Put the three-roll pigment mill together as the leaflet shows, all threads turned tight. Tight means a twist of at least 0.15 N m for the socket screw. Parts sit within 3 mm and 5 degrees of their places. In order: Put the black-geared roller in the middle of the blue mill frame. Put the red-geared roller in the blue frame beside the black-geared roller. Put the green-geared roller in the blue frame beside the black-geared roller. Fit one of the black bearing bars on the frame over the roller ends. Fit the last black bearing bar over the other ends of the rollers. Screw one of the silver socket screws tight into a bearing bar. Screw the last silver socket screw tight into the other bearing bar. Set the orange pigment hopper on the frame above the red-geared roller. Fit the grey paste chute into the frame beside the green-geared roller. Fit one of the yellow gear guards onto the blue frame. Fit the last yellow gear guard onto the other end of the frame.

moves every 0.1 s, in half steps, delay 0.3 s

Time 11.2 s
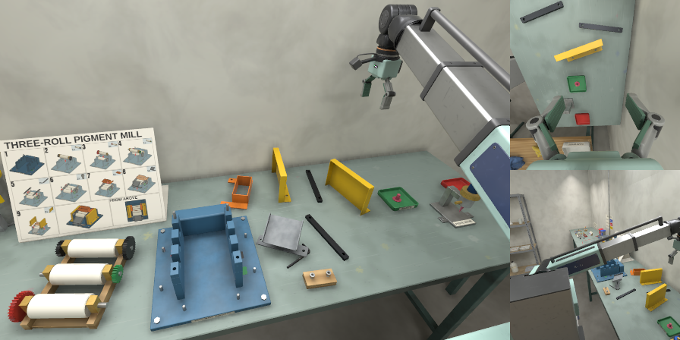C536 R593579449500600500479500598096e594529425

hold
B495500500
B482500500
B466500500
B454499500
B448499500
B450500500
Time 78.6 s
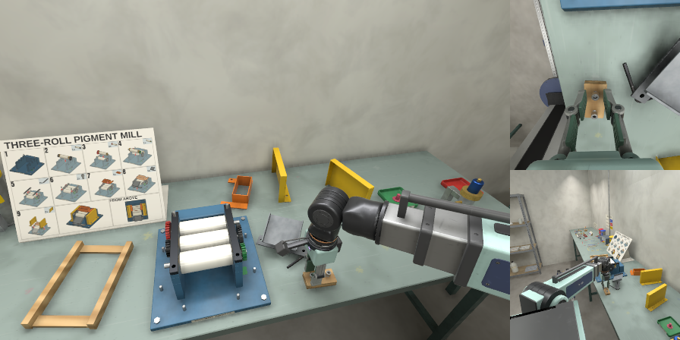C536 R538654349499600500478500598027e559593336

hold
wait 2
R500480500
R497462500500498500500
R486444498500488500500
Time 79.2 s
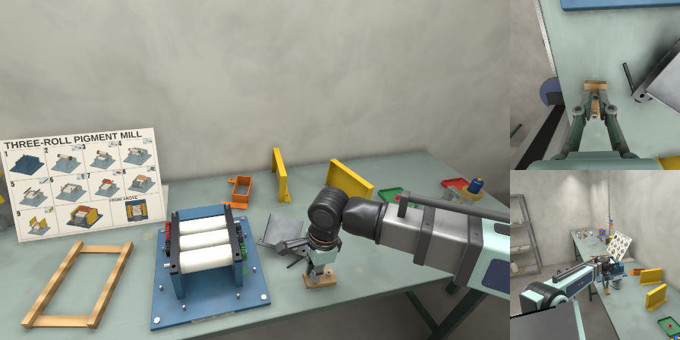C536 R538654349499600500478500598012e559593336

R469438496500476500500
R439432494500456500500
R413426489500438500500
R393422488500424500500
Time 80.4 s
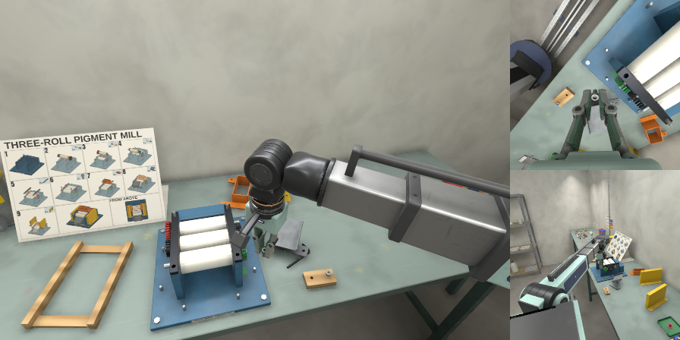C536 R501621345500600500408500540012e523566334

R383466484500414500500
R383488484499414501500
R384508485499416501500
R390536488499420501500
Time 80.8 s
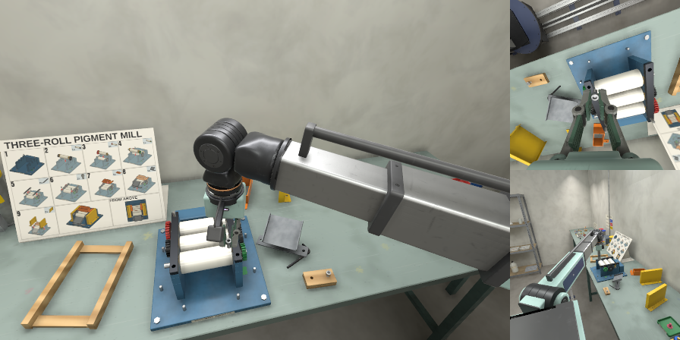C536 R481612342500600500400500493012e504558333

R400554489500428500500
R423558490500444500500
R447548493500460500500
R471530496
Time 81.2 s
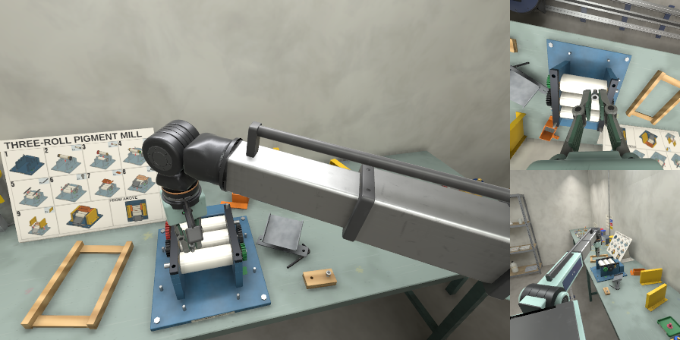C536 R463616340500600500414500449012e486561332

hold
hold
hold
R500500500
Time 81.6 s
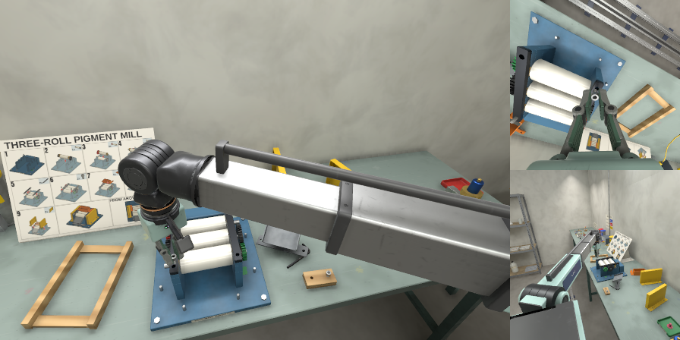C536 R456622339500600500424500435012e479566332

hold
R497502500
R494504500
R494508500
R496512502
R499514501
R500514500
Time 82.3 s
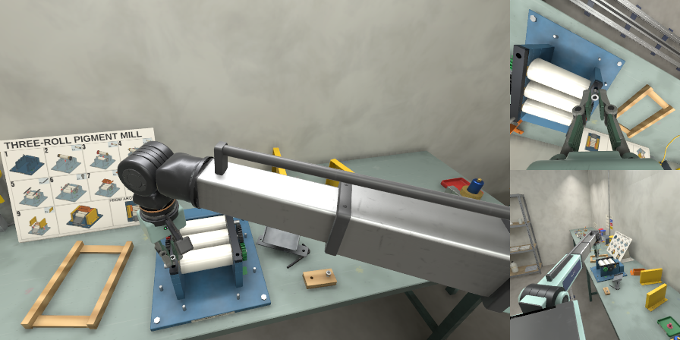C536 R455623339500600500424500435012e479567332

R500514500
R500514500
R500514500
R500514500
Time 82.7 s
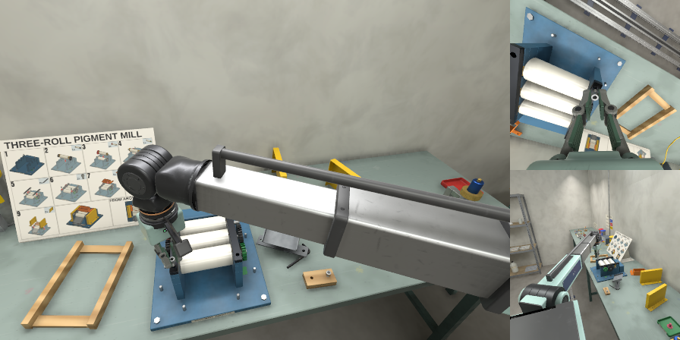C536 R455625339500600500424500435012e479569332

R500512500
R500508500
R500500500
hold
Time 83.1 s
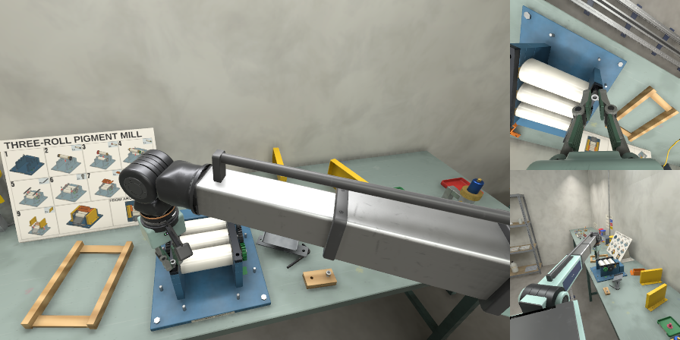C536 R455627339500600500424500435012e478571332

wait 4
R500500500500508500500
R500502500500538500500
R500502500500570500500
R500504500500596500500
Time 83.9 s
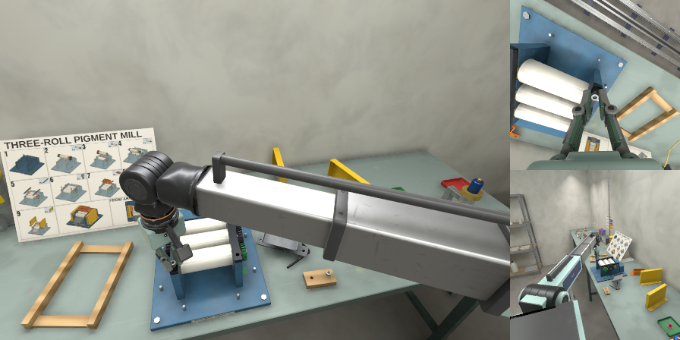C536 R455627339500600500424500435012e479571332

R500504500500606500500
R500504500500610500500
R500502500500610500500
R500502500500610500500
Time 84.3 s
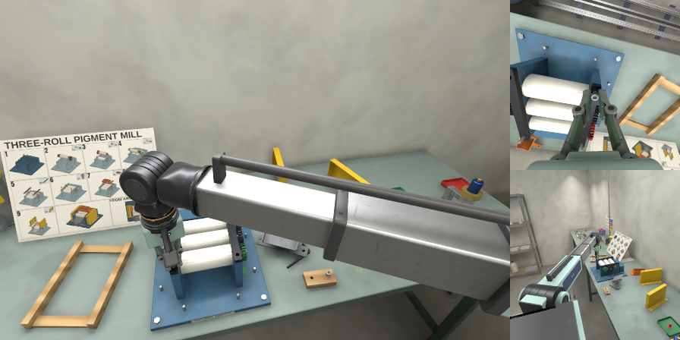C536 R455627339500600500405500468012e479571332

R500504500500610500500
R500504500500610500500
R499504501500610500500
R499502501500610500500
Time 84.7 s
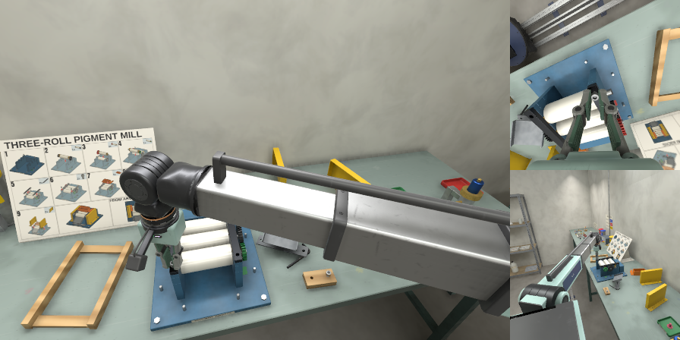C536 R455627339500600500405500530012e479571332

R499502501500610500500
R499504501500610500500
R499504501500610500500
R499504501500612500500
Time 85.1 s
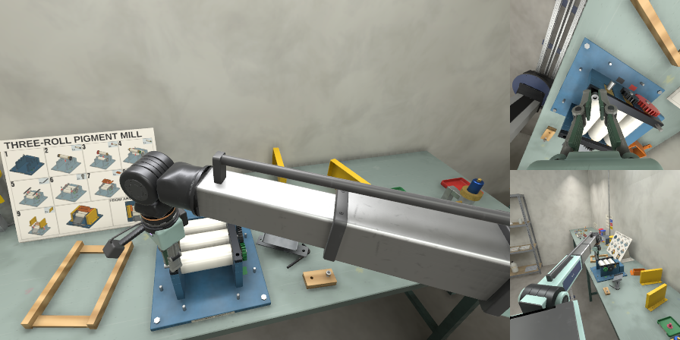C536 R455627339500600500440500580012e479571332

R499502501500612500500
R499504501500610500500
R499504501500610500500
R499504501500610500500
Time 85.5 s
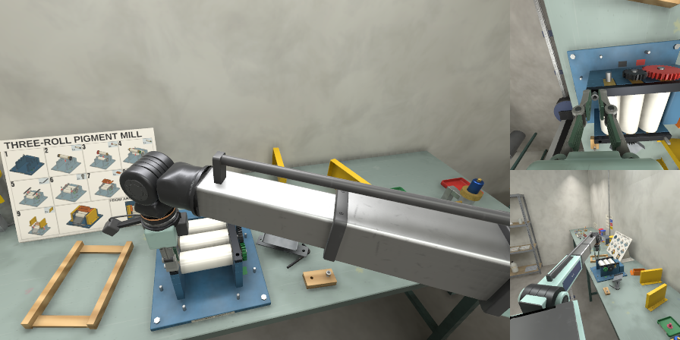C536 R455627339500600500499500600012e479571332

R499502501500610500500
R499502501500610500500
R499504501500610500500
R499504501500612500500
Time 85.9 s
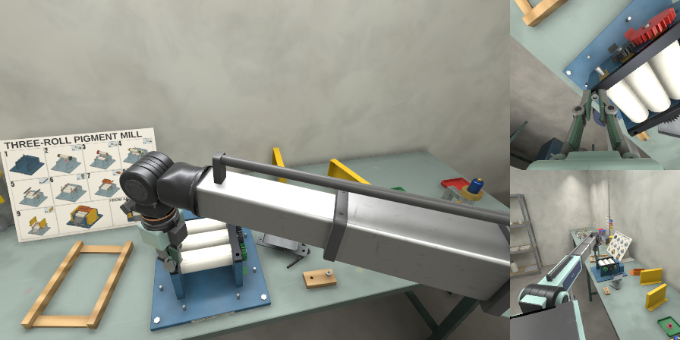C536 R455627339500600500558500581012e478571332

R499504501500612500500
R499502501500610500500
R499504501500610500500
R499504501500610500500
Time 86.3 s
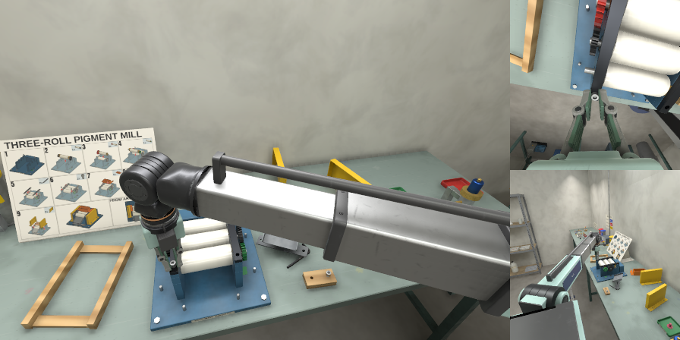C536 R455627339500600500595500531012e478571332

R499502501500610500500
R499502501500610500500
R499504501500610500500
R499504501500612500500
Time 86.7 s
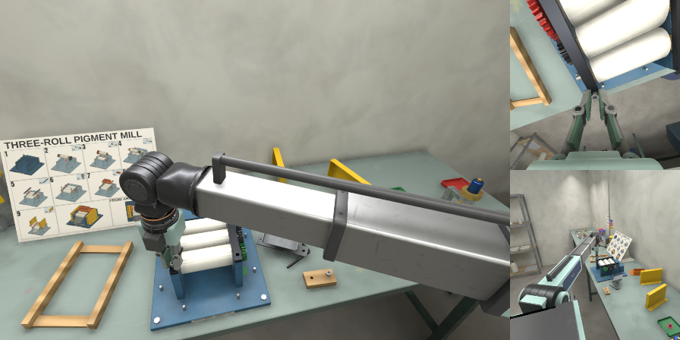C536 R455627339500600500595500469012e478571332

R499502501500612500500
R499502501500610500500
R500504500500610500500
R500504500500602500500
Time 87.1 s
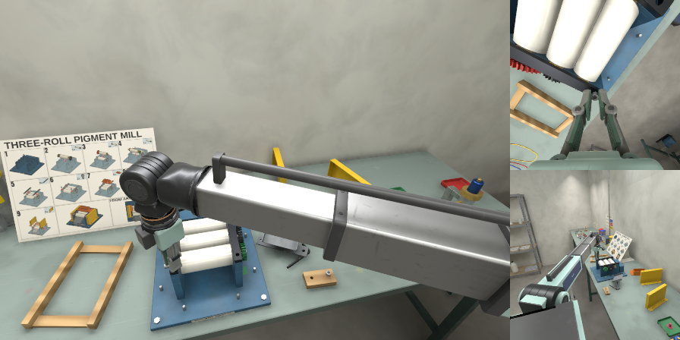C536 R455627339500600500559500419012e478571332

R500504500500572500500
hold
R499504501500514500500
hold
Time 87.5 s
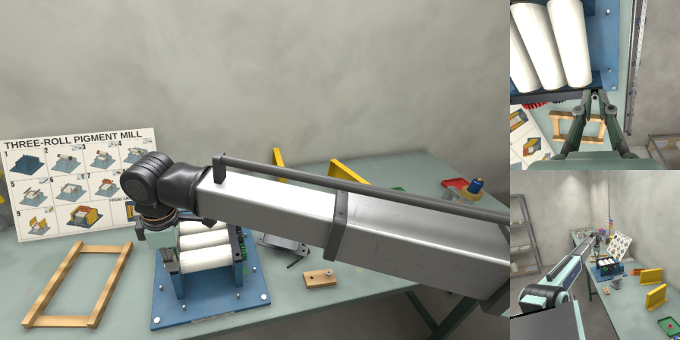C536 R455628339500600500502500400012e479571332

hold
R500500500
hold
hold
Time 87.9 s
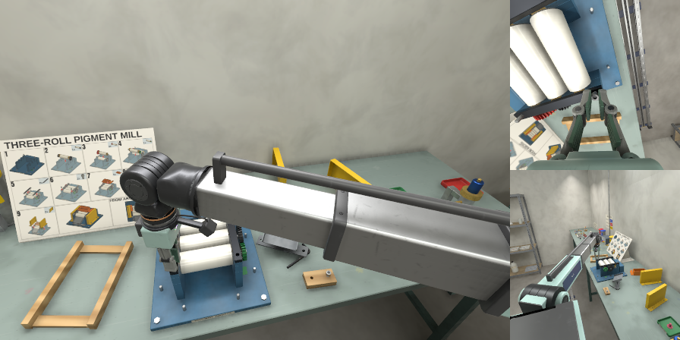C536 R455628339500600500491500400012e479571332

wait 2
R500502500500454500510
R500502500500408500509
R500502500500370500500
R500500500500358500500
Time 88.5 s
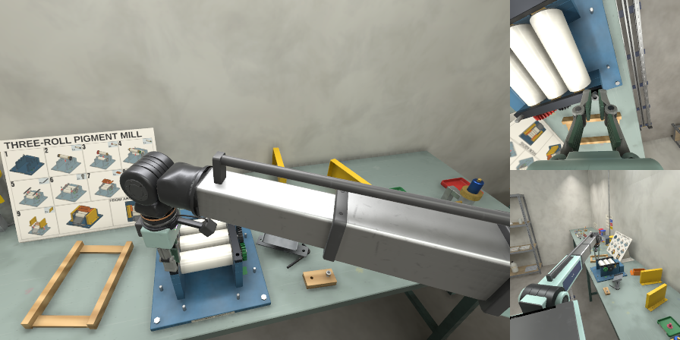C536 R455628339500600500496500400012e479571332

R500500500500354500500
R500500500500354500500
R500500500500354500500
R500500500499354501500
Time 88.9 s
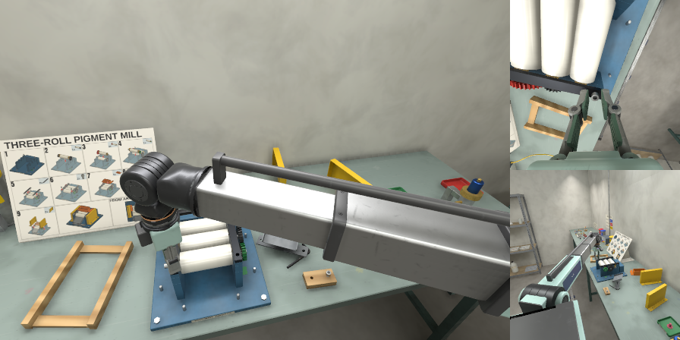C536 R455628339500600500566500425021e479571332

R500500500499354501500
R501500501499354501500
R501500501501354501500
R500500500501354501500
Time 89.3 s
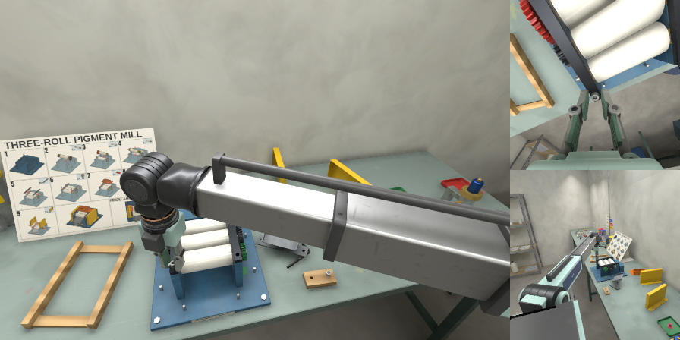C536 R455628339500600499600500498021e479571332

R500500500501354501500
R500498500500354500500
R500498500500354500500
R500498500500354500500
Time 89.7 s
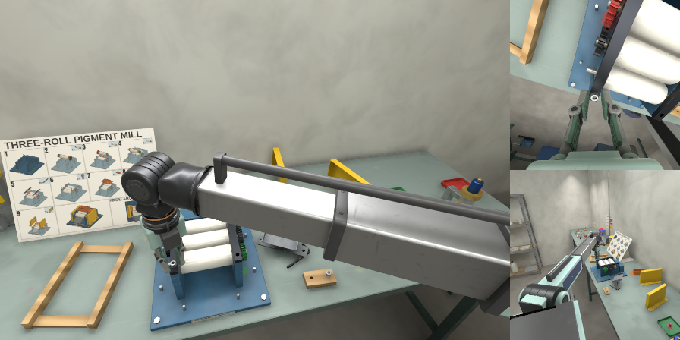C536 R455628339499600500569501573021e479571332

R500500500500352500500
R500500500500352500500
R500500500500354500500
R500500500501354501500
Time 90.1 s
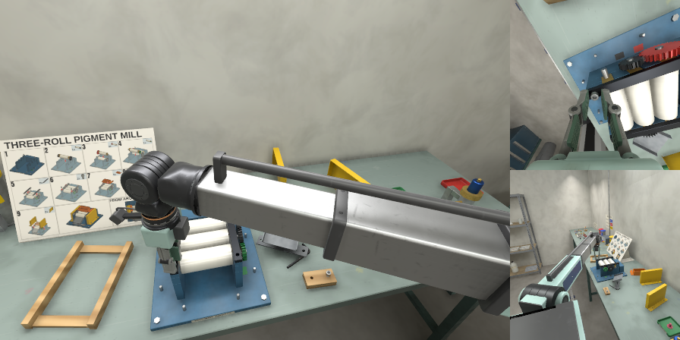C536 R455627339500600499492501600021e479571332

R500500500501354501500
R500500500500354500500
R500500500500354500500
R500500500500354500500
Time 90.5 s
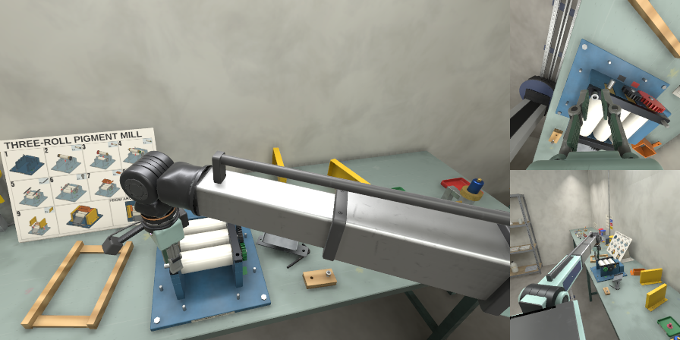C536 R455627339500600500421500561021e479571332

R500500500499354501500
R500500500500354500500
R500500500500354500500
R500500500501360501500
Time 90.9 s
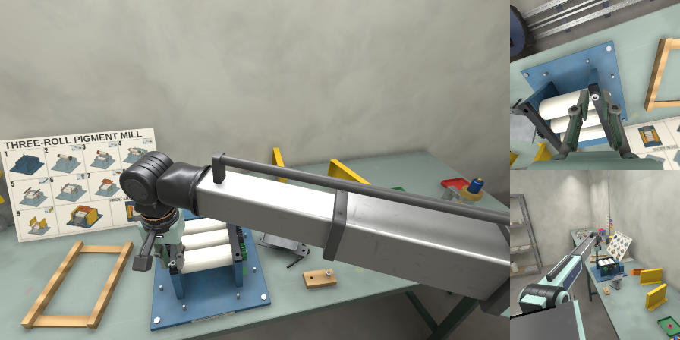C536 R455627339500600500402500483021e479571332

R500500500500400500500
R500498500500452500479
R500500500500526500500
R500500500500584500500
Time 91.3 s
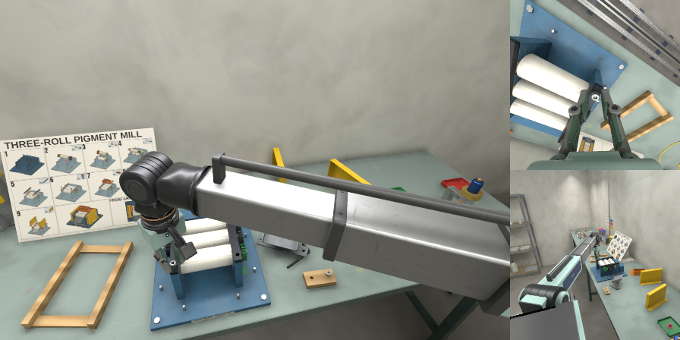C536 R455627339500600500441500419021e479571332

R500500500500624500500
R500500500500640500500
R500500500500644500500
R500500500500646500500
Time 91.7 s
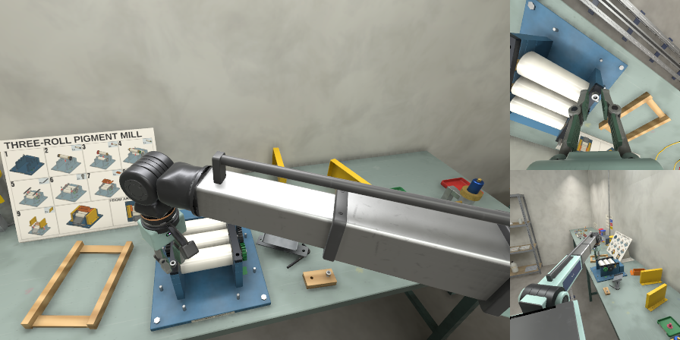C536 R455627339500600500420500440021e479571332

R500500500500646500500
R500500500500646500500
R500500500500646500500
R500500500499646499500
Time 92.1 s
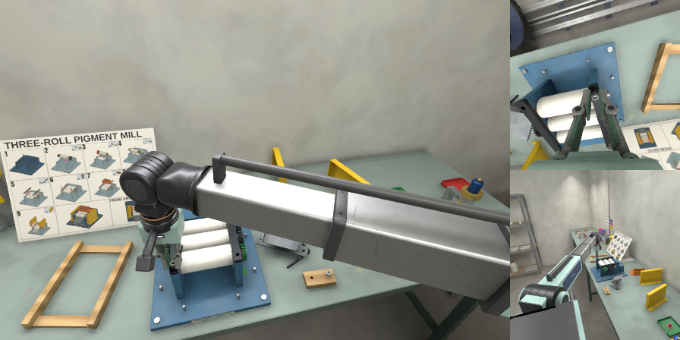C536 R455627339500600500402500519012e479571332

R500500500499646499500
R500500500499646499500
R500500500500646500500
R500500500500648500500
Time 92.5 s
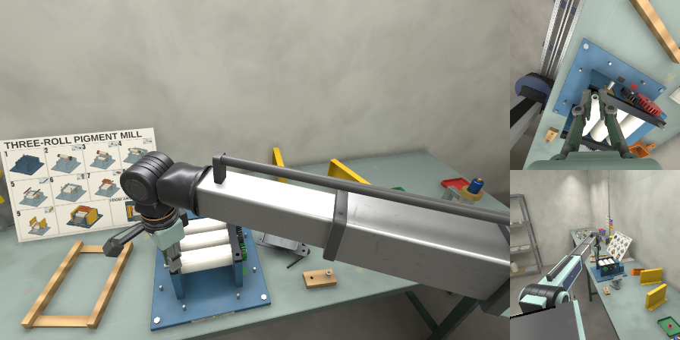C536 R455627339500600500447500585012e479571332

R500500500500648500500
R500500500500646500500
R500500500500646500500
R500500500499646499500
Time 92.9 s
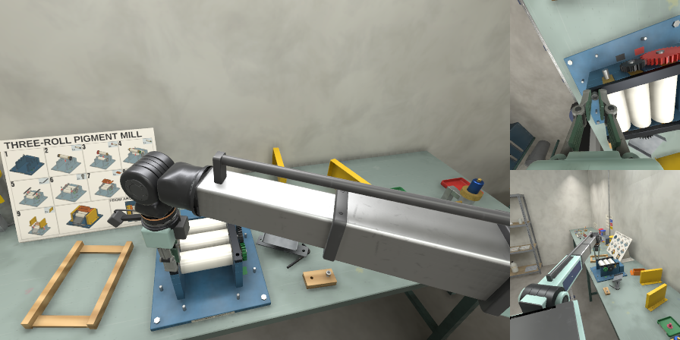C536 R455627339500600500528500596012e479571332

R500500500499646499500
R500500500500646500500
R500500500500646500500
R501500501500646500500
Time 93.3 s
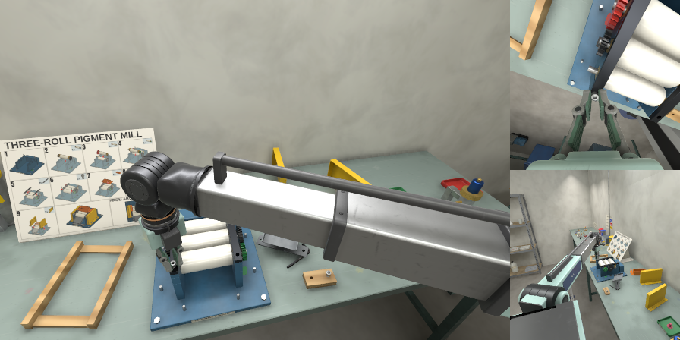C536 R455628339500600500590500544012e479571332

R501500501500648500500
R501500501500648500500
R501500501500646500500
R501500501499646499500
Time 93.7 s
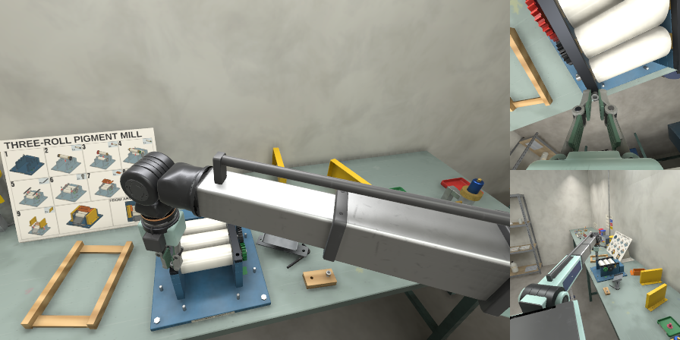C536 R455628339499600500593500463012e479571332

R501500501499646499500
R501500501499640499500
R501500501500600500500
R501500501500556500500
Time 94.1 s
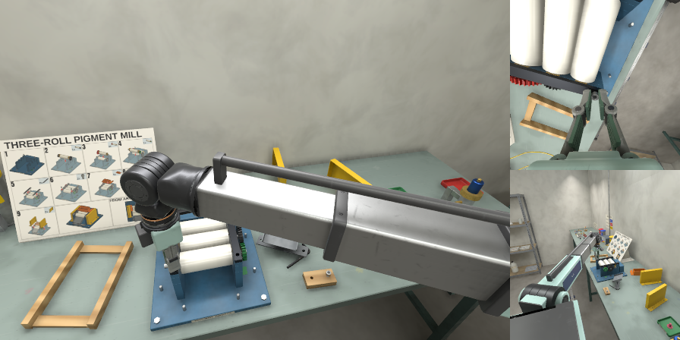C536 R455628339500600500535500406012e479571332

hold
hold
hold
hold
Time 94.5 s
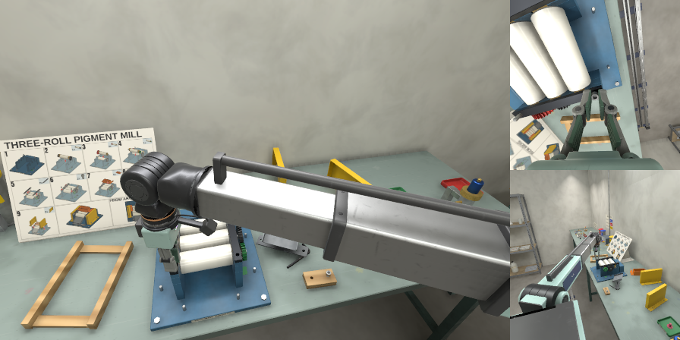C536 R455628339499600500492500400012e479571332

R501500501500452500510
R501500501500406500509
R501500501500370500500
R501500501500356500500
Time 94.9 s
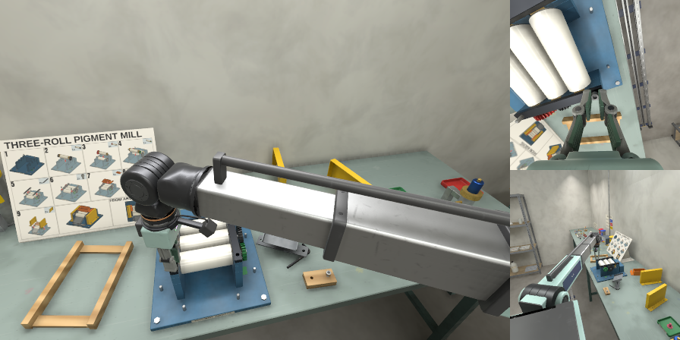C536 R455628339499600500495500400012e479571332

R500498500500352500500
R499500499501352501500
R499500499501354501500
R500500500500354500500
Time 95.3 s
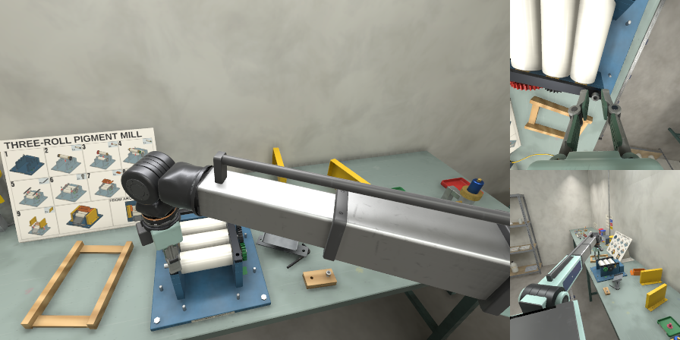C536 R455628340500600499566500425021e479571332

R500500500500354500500
R500500500500354500500
R500500500500354500500
R500500500500354500500
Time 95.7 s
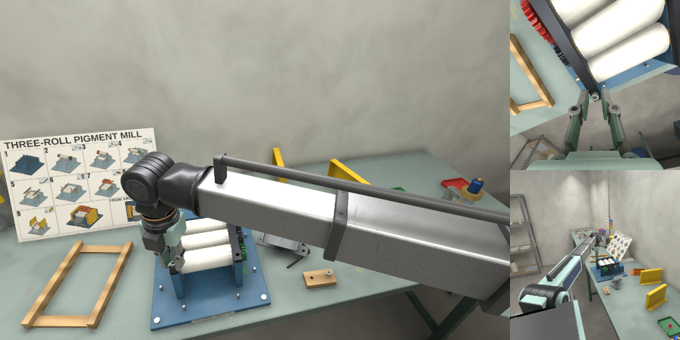C536 R455628339500600500600500498021e479571332

R500500500500354500500
R500500500500354500500
R500500500500354500500
R500500500500354500500
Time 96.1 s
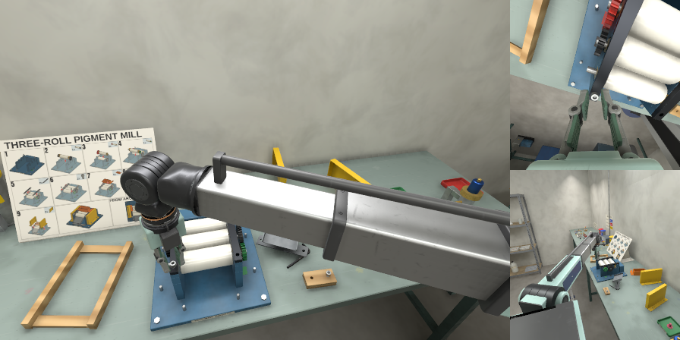C536 R455628339500600499569500573021e479571332

R500500500499354501500
R500500500499352501500
R500500500500352503500
R500500500501354501500
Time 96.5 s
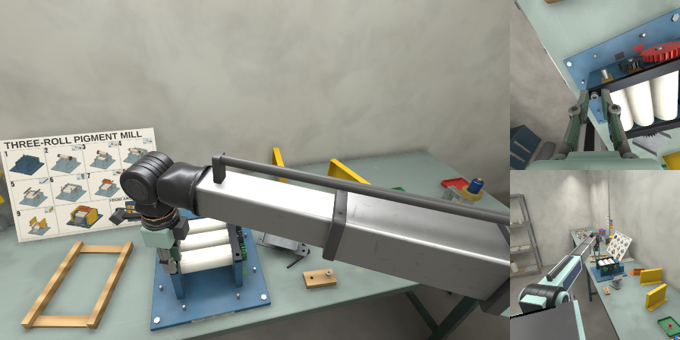C536 R455628339500600499492501600021e478571332

R500500500501354501500
R500500500500354500500
R500500500500354500500
R500500500500354500500
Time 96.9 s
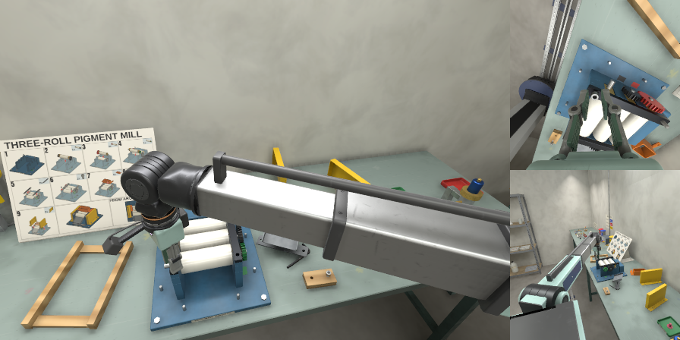C536 R455628339500600499421500561021e479571332

R500500500501354501500
R500500500501354501500
R500500500500354500500
R500498500500360500500
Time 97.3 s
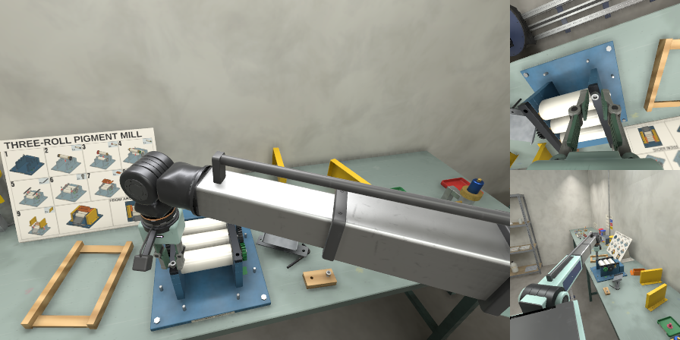C536 R455628339500600500402500483021e478571332

R500500500500400500500
R500500500500452500479
R500500500500526500500
R500500500500584500500
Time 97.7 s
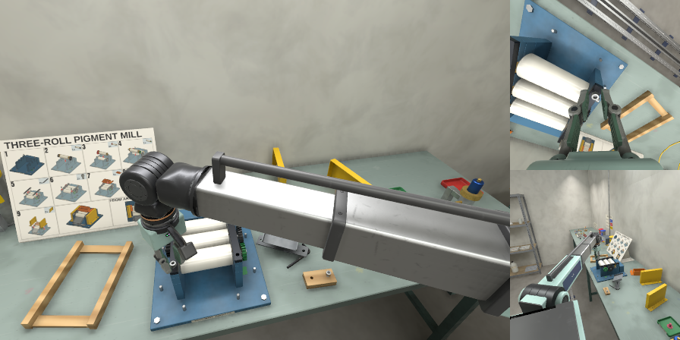C536 R455627339500600500442500419021e478571332

R500500500500624500500
R501500501500640500500
R500500500500644500500
R500500500500646500500
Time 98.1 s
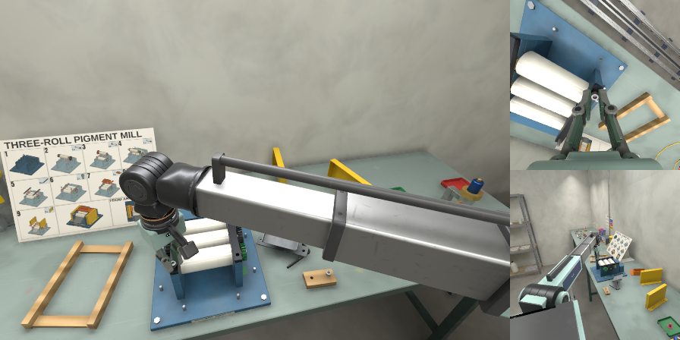C536 R455628339500600500420500440012e478571332

R500500500500646500500
R500500500500648500500
R500500500500646500500
R500500500499646499500
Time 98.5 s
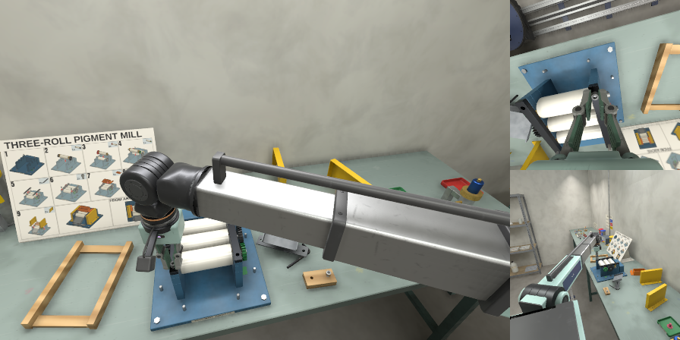C536 R455628339500600500402500518012e479571332

R500500500499646499500
R500500500499646499500
R500500500500648500500
R500500500500648500500
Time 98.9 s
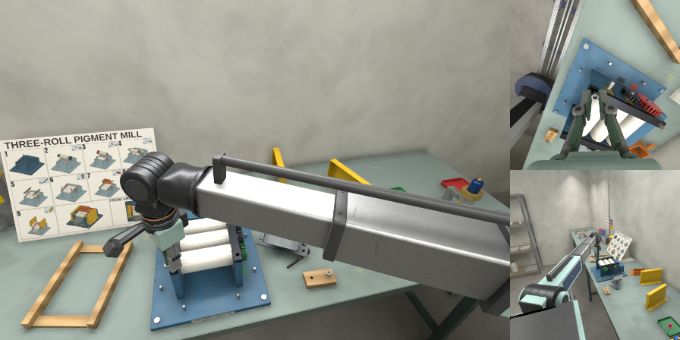C536 R455628339500600500447500585012e479571332

R500500500500646500500
R500500500500646500500
R500500500500646500500
R500500500499646499500
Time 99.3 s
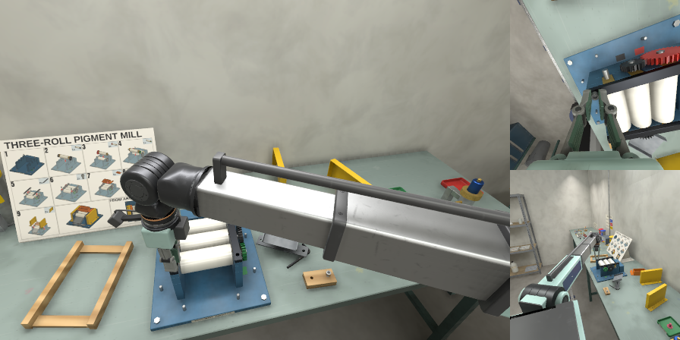C536 R455628339500600500528500596012e479571332

R500500500499646499500
R500500500500646500500
R501500501500646500500
R501500501500648500500
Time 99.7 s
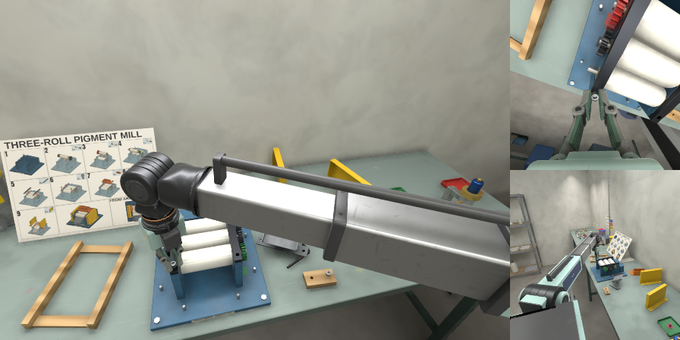C536 R455628339500600500590500544012e479571332

R501500501500648500500
R501500501500646500500
R501500501500646500500
R501500501500646500500
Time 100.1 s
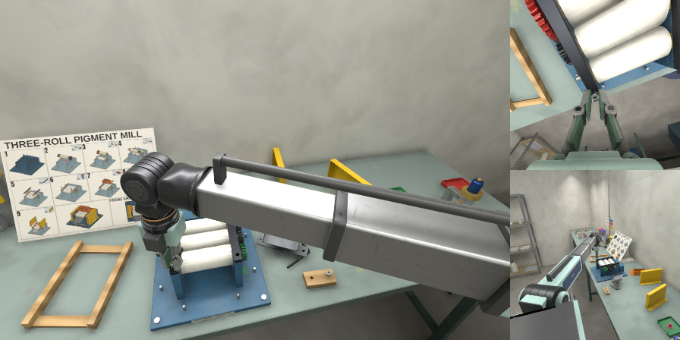C536 R455628339500600500593500463012e479571332

R501500501499646499500
R501500501499640499500
R501500501499600499500
R501500501500556500500
